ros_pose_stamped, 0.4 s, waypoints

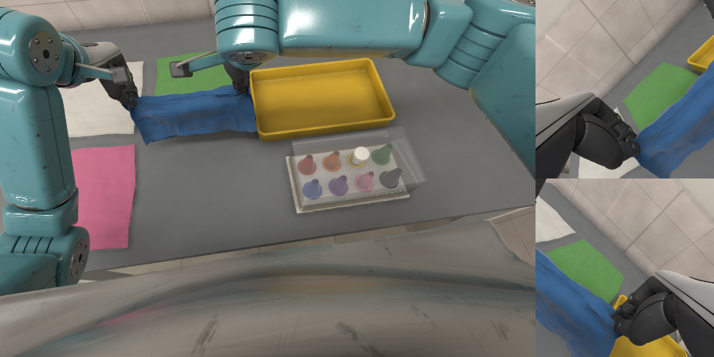R 482 -12 173, 0 0 -100, 100 -1 0, 0, tips 13 42 123, 22 49 125, 3 54 124. L 484 195 173, 0 0 -100, -100 1 0, 0, tips 19 -38 123, 22 -51 126, 6 -45 123. Base. Head -9 66. Camera 118 -9 546, 40 -6 -91, -15 -99 0
right_pose: {position: {x: 0.4817, y: -0.0116, z: 0.1728}, orientation: {x: -0.711, y: -0.703, z: -0.001, w: 0.001}}
right_gripper: {position: 0.0000}
right_thumb: {thumb_x: 0.0130, thumb_y: 0.0423, thumb_z: 0.1225}
right_index: {index_x: 0.0219, index_y: 0.0485, index_z: 0.1251}
right_middle: {middle_x: 0.0034, middle_y: 0.0536, middle_z: 0.1241}
left_pose: {position: {x: 0.4839, y: 0.1946, z: 0.1729}, orientation: {x: 0.702, y: -0.712, z: 0.001, w: 0.001}}
left_gripper: {position: 0.0000}
left_thumb: {thumb_x: 0.0189, thumb_y: -0.0379, thumb_z: 0.1233}
left_index: {index_x: 0.0220, index_y: -0.0507, index_z: 0.1257}
left_middle: {middle_x: 0.0058, middle_y: -0.0446, middle_z: 0.1232}
base: {forward: 0.0000, left: 0.0000, turn_left: 0.000}
head: {pan: -0.150, tilt: 1.149}

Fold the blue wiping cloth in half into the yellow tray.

right_pose: {position: {x: 0.5055, y: -0.0301, z: 0.1739}, orientation: {x: -0.711, y: -0.703, z: -0.001, w: 0.000}}
right_thumb: {thumb_x: 0.0187, thumb_y: 0.0681, thumb_z: 0.1102}
right_index: {index_x: 0.0179, index_y: 0.0264, index_z: 0.1133}
right_middle: {middle_x: 0.0049, middle_y: 0.0461, middle_z: 0.1204}
left_pose: {position: {x: 0.5079, y: 0.1766, z: 0.1747}, orientation: {x: 0.702, y: -0.712, z: 0.001, w: 0.000}}
left_thumb: {thumb_x: 0.0190, thumb_y: -0.0662, thumb_z: 0.1099}
left_index: {index_x: 0.0181, index_y: -0.0283, index_z: 0.1144}
left_middle: {middle_x: 0.0049, middle_y: -0.0378, middle_z: 0.1191}
base: {forward: -0.0001, left: -0.0005, turn_left: 0.000}
head: {pan: -0.151, tilt: 1.149}
